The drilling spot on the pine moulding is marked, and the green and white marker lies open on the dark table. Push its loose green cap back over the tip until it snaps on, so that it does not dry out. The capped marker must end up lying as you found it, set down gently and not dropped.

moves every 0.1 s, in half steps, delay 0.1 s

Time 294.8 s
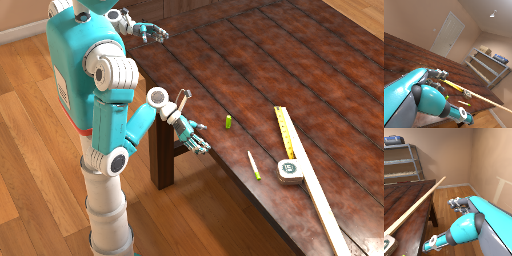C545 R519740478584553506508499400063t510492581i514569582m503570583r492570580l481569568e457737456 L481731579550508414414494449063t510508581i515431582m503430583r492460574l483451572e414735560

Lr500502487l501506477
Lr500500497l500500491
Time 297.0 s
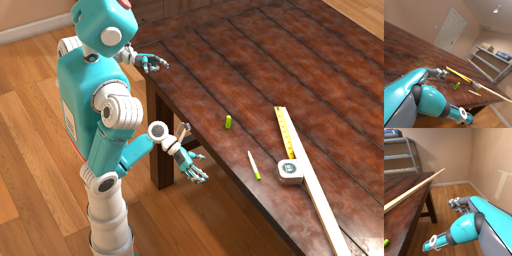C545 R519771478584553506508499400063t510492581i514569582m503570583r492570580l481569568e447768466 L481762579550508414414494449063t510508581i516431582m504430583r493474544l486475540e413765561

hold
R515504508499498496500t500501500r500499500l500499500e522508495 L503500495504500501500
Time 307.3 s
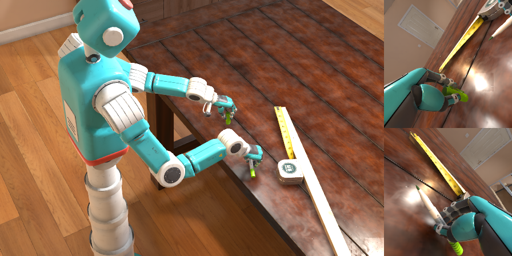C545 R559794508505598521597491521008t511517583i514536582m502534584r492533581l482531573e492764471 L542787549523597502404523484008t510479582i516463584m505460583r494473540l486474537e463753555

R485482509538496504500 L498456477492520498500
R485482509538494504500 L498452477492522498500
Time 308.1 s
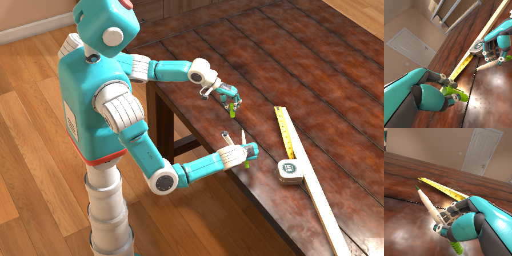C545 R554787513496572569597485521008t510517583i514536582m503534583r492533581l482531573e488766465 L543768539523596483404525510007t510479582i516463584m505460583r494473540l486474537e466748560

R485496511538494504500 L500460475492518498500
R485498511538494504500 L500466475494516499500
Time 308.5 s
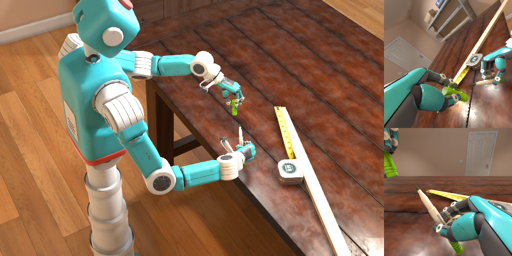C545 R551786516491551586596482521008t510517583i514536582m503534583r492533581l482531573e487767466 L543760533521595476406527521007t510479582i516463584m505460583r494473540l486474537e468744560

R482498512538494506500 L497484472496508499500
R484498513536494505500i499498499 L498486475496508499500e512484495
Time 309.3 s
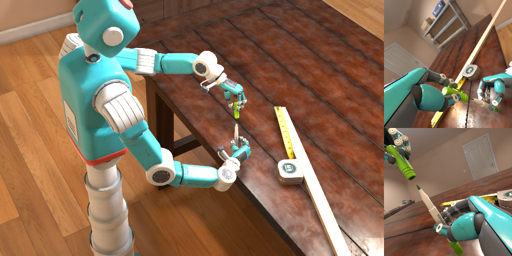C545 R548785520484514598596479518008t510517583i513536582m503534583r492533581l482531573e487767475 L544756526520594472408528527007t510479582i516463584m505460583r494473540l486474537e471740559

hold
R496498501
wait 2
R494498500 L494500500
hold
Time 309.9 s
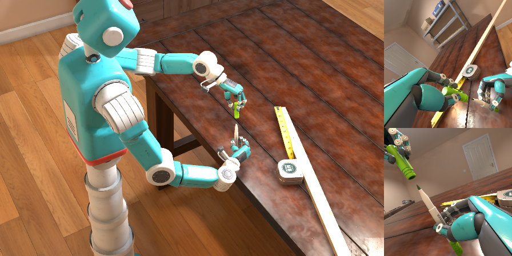C545 R548785520484514598596479518008t510517583i513536582m503534583r492533581l482531573e487767475 L544756526520594472408528527007t510479582i516463584m505460583r494473540l486474537e471740559

R496498501 L494498499
hold
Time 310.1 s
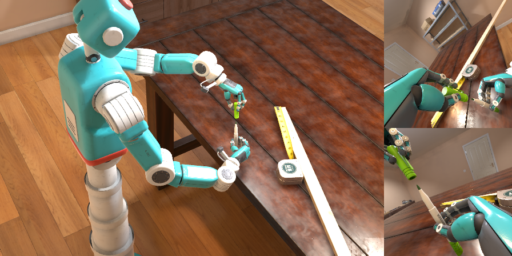C545 R547785520484514598596479518008t510517583i513536582m503534583r492533581l482531573e487767475 L544756526520594472408528527007t510479582i516463584m505460583r494473540l486474537e471740559

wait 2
L494500500
R496500501 L494502499502500500500
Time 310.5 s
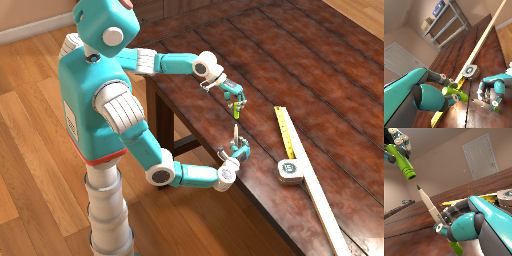C545 R547785520484514598596479518008t510517583i513536582m503534583r492533581l482531573e487767475 L544756526520594472408528527007t510479582i516463584m505460583r494473540l486474537e471740559

R498500501499500498500 L496504499e505488503
R500502500497500497500 L497506497501500502500e505486503
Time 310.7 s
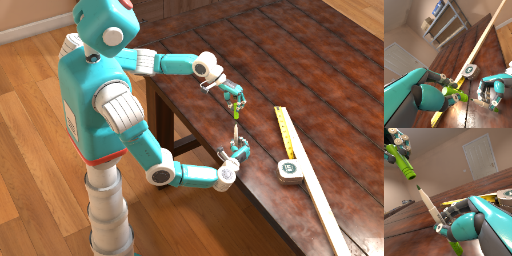C545 R547785520484514598596479518008t510517583i513536582m503534583r492533581l482531573e487767475 L544757525520594472408527527007t510479582i516463584m505460583r494473540l486474537e471740559

L496510499501500502500
R498502501 L495514497
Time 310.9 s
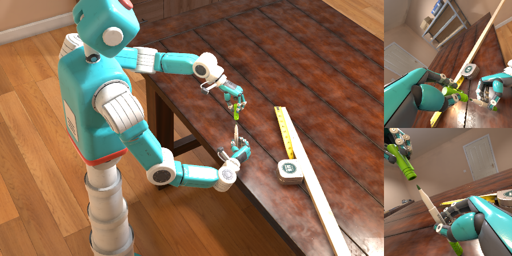C545 R548786520485515598596478519008t510517583i513536582m503534583r492533581l482531573e488767475 L544758525519594473408526528007t510479582i516463584m505460583r494473540l486474537e472739559

R496500501 L495518497
R496500501 L497520497t500493498
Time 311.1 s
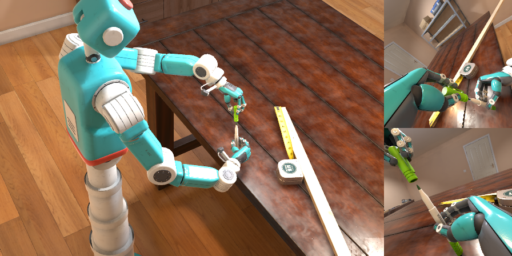C545 R548786520485515598596478519008t510517583i513536582m503534583r492533581l482531573e488767475 L544759525519595473408526528007t510479582i516463584m505460583r494473540l486474537e472739559

L497522495e503498497
L497520495e504494499
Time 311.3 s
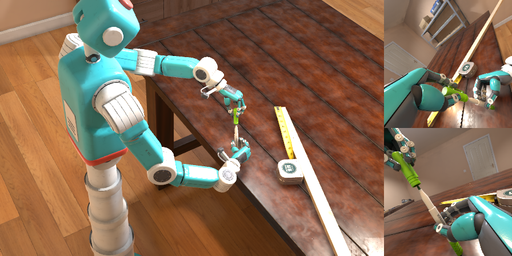C545 R548787520485515598596478519008t510517583i513536582m503534583r492533581l482531573e488767475 L544762524518594473408526528008t510479582i516463584m505460583r494473540l486474537e471740558

L497516497e504494499
L496510499
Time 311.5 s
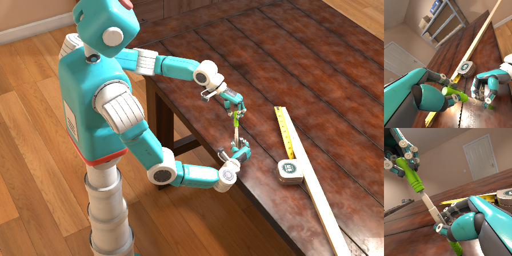C545 R548787520485515598596478519008t510517583i513536582m503534583r492533581l482531573e488767475 L544764524519594473408526528008t509479582i516463584m505460583r494473540l486474537e471740558

hold
hold
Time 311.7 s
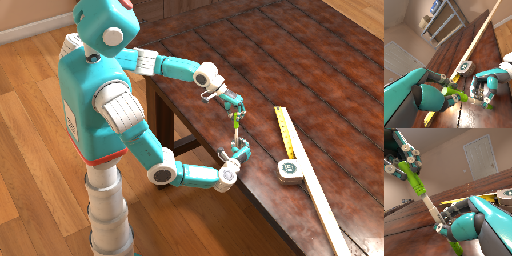C545 R548787520485515598596478519008t510517583i513536582m503534583r492533581l482531573e488767475 L544765524519594473408526528008t509479582i516463584m505460583r494473540l486474537e472740559

hold
hold
hold
R496496499
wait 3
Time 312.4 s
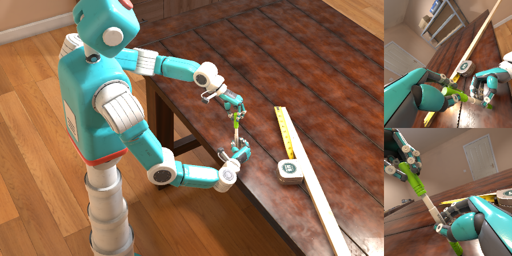C545 R548786520485515598596478519008t510517583i513536582m503534583r492533581l482531573e488767475 L544765524519594473408526528008t509479582i516463584m505460583r494473540l486474537e472740558

L496502499
L496506499e505494497
L497512497t502492498e505494497
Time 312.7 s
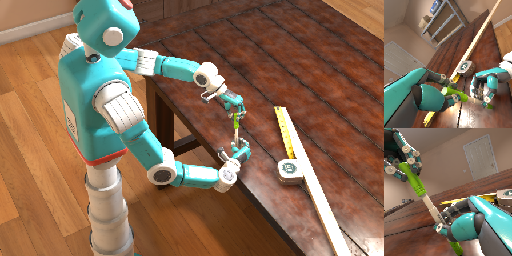C545 R548786520485515598596478519008t510517583i513536582m503534583r492533581l482531573e488767475 L545765524519594473408526528008t509479582i516463584m505460583r494473540l486474537e472740558

L497516497500500500500e505496495
L497520497e504498493
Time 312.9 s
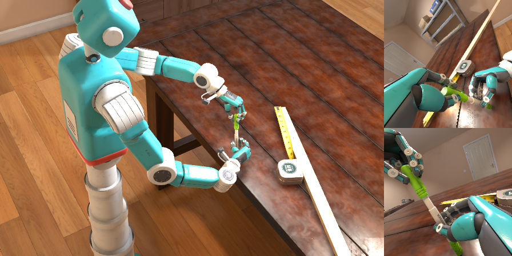C545 R548786520485515598596478519008t510517583i513536582m503534583r492533581l482531573e488767475 L545767524519595473408526528008t509479582i516463584m505460583r494473540l486474537e472739558

L497520497e504498491
L497514497e504498491
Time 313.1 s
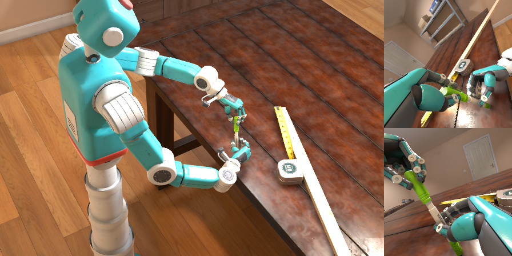C545 R548786520485515598596478519008t510517583i513536582m503534583r492533581l482531573e488767475 L545769523518595473408526528007t510479582i516463584m505461582r494473540l486474537e472739558

L497508497500500502500t501494499i499502499m499503499e506496491
Lt500498500i500501500m500501500
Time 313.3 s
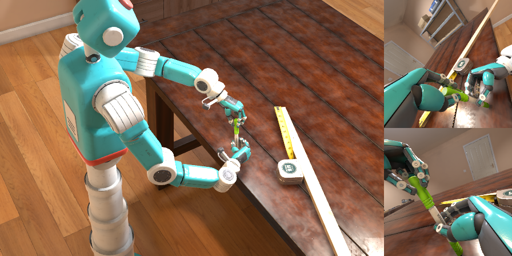C545 R548786520485515598596478519008t510517583i513536582m503534583r492533581l482531573e488767475 L545771523518595473408526528007t510479582i516463584m505461582r494473540l486474537e472739557

Lt500501500i500499500m500499500
Lt500503500i500497500m501497500
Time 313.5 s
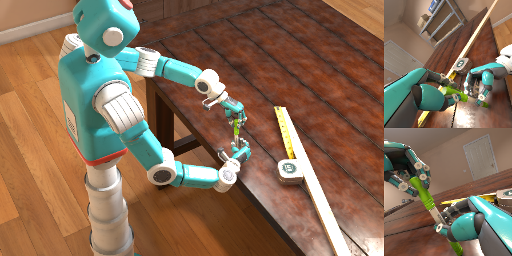C545 R548786520485515598596478519008t510517583i513536582m503534583r492533581l482531573e488767475 L545771523518595473407525528008t510480583i516463584m504460583r494473540l486474537e473739557

Lt500505500i500495500m500495500
Lt500513499i500484499m500487500r500500501l500500501
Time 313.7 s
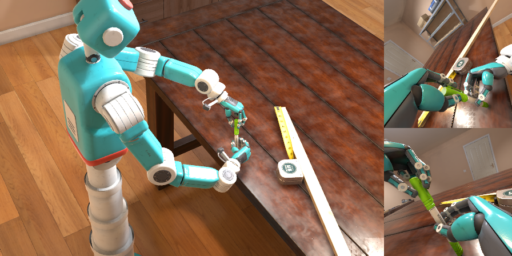C545 R548786520485515598596478519008t510517583i513536582m503534583r492533581l482531573e488767475 L545771523517595473407525528011t510481583i516462584m505459583r494473540l486474537e473739557

Lt500509499i499486499m500490500
Li499491499r500500502l500500502
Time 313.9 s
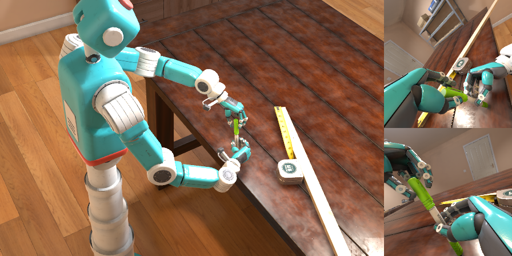C545 R548786520485515598596478519008t510517583i513536582m503534583r492533581l482531573e488767475 L545771523517595473407525528021t510486583i516456584m505454583r494473540l486474537e473739557

L494498500t500501500
hold
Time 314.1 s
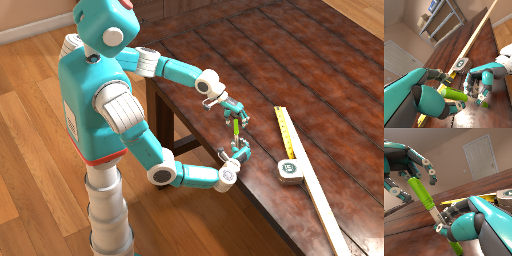C545 R548786520485515598596478519008t510517583i513536582m503534583r492533581l482531573e488767475 L545771523517595473407525528034t510491582i516447583m505448583r494473541l486474538e473739557

L494498500500500498500r500500501
L496504499501500494500
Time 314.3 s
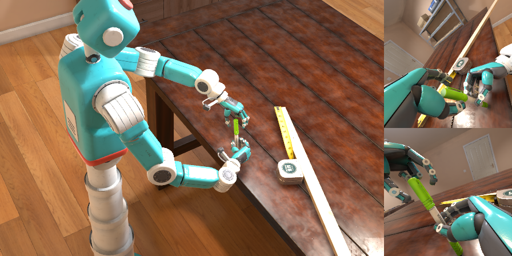C545 R548786520485515598596478519008t510517583i513536582m503534583r492533581l482531573e488767475 L545771523518595473407525528034t510491582i515447583m505448583r494473542l486474539e473739557

L497510497501498488500
L499520496501496482500m499500500e497508497
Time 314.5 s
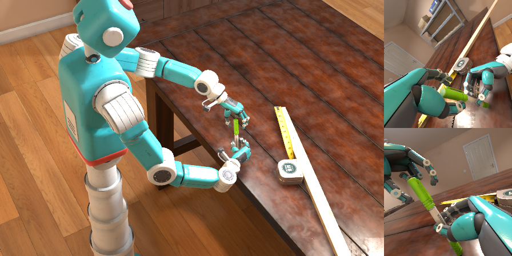C545 R548786520485515598596478519008t510517583i513536582m503534583r492533581l482531573e488767475 L546772523520594474408527528034t510491582i515447583m505448583r494473543l486474539e473739557

L499528496501496480500e497508495
L499528496500498484500r500501501e501508490
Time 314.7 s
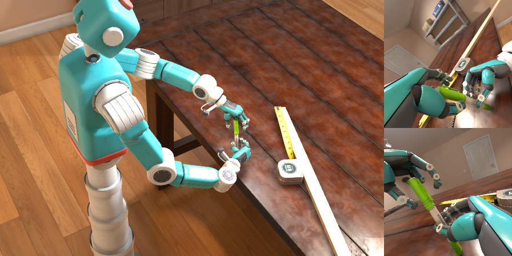C545 R548786520485515598596478519008t510517583i513536582m503534583r492533581l482531573e488767475 L546775522527593474410534527034t510491582i515447583m504447583r494473543l486474539e472740557

L498526493501498490500e502508484
L497522495e502506484
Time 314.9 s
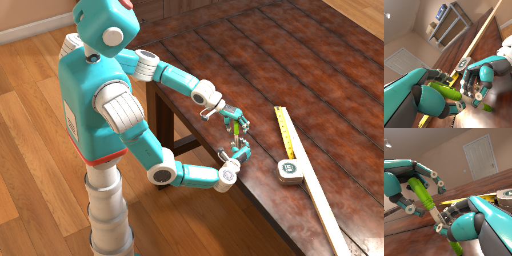C545 R548786520485515598596478519008t510517583i513536582m503534583r492533581l482531573e488767475 L547778522532591474411538526034t510491582i515447583m504447583r494473543l486474539e472741556

L495518497
L493514496
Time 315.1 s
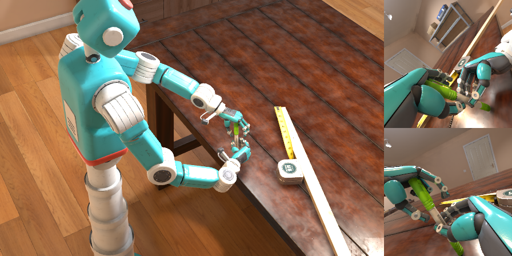C545 R548786520485515598596478519008t510517583i513536582m503534583r492533581l482531573e488767475 L548780521533591475412540526034t510491582i515447583m504447583r494474544l486474539e472742554

L493514496
hold
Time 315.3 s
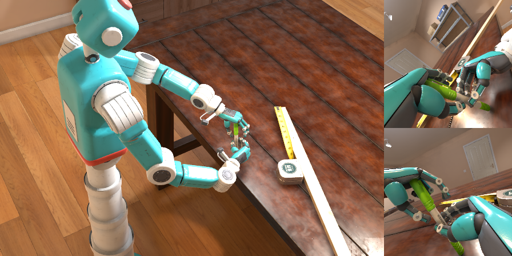C545 R548786520485515598596478519008t509517582i513537582m503535583r492533581l482531573e488767475 L547780521534591475412540526034t510491582i515447583m504447583r494474544l486474539e472742554

R500498500 L495510497
L494500499
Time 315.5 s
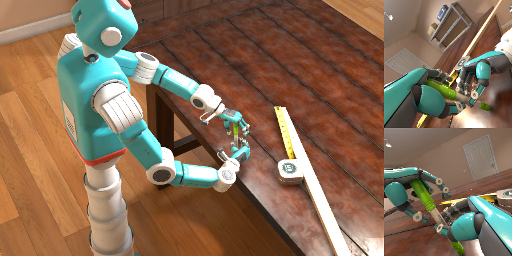C545 R548786520485515598596478519008t509517582i513537582m503535583r492533581l482531573e488767475 L547780521534591475412540526034t510491582i515447583m504447583r494474544l486474539e472742554

L493486502
L491472504
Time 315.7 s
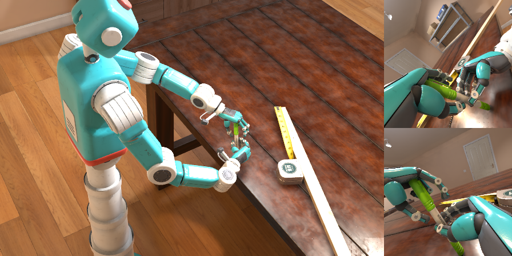C545 R548786520484515598596478519008t509517583i513536582m503535583r492533581l482531573e488767475 L547780522533591475412539526034t510491582i515447583m504447583r494474544l486474539e472742554

L490460506
L488462505
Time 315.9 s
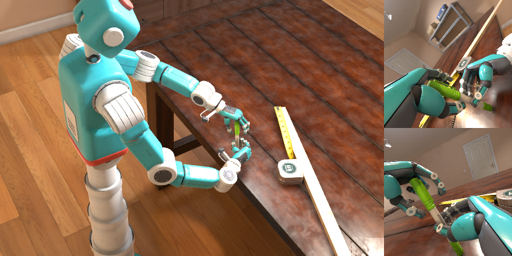C545 R548786520485515598596478519008t510517583i513536582m503535583r492533581l482531573e488767475 L547777522533591475412539526034t510491582i515447583m504447583r494474544l486474539e472742556

L489472503
hold
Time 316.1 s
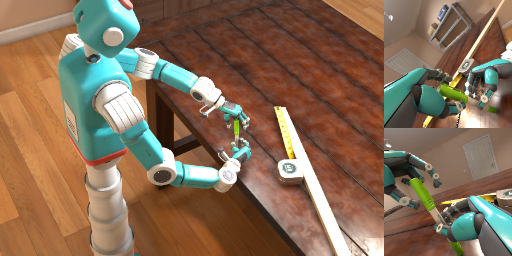C545 R548786520485515598596478519008t510517583i513536582m503535583r492533581l482531573e488767475 L547773523533591475412539526034t510491582i515447583m504447583r494474544l486474539e471741558

L494494499
hold
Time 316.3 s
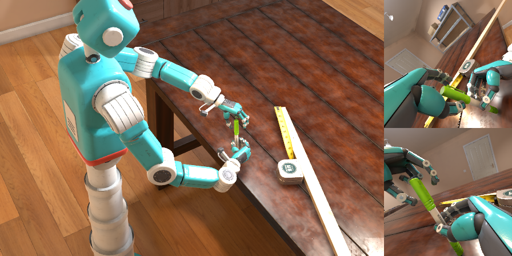C545 R548786520485515598596478519008t510517583i513536582m503535583r492533581l482531573e488767475 L546773523533591475412539526034t510491582i515447583m504447583r494474544l486474539e471741559

Rt499509497
hold
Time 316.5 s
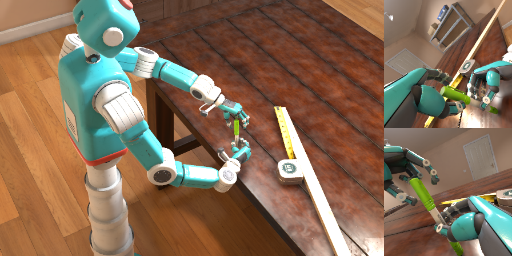C545 R548786520485515598596478519008t510517583i513536582m503535583r492533581l482531573e488767475 L547772523533591475412539526034t510491582i515447583m504447583r494474544l486474539e471741559

hold
hold
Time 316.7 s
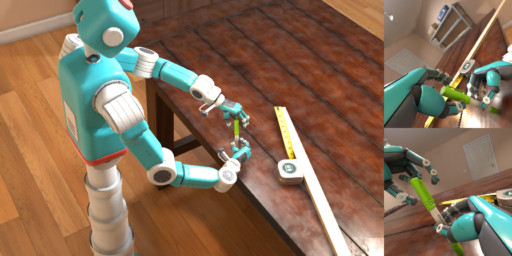C545 R548786520485515598596478519008t510517582i513537582m503535583r492533581l482531573e488767475 L547772523533591475412539526034t510491582i515447583m504447583r494474544l486474539e471741559

hold
hold
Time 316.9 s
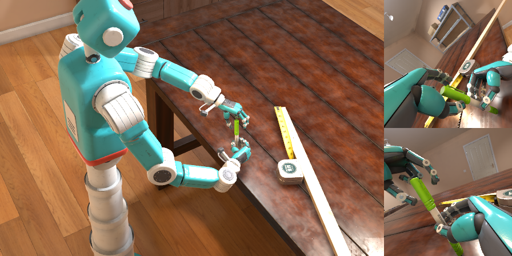C545 R548786520485515598596478519008t510517582i513537582m503535583r492533581l482531573e488767475 L547772523533591475412539526034t510491582i515447583m504447583r494474544l486474539e471741559

L494488500
L491476504
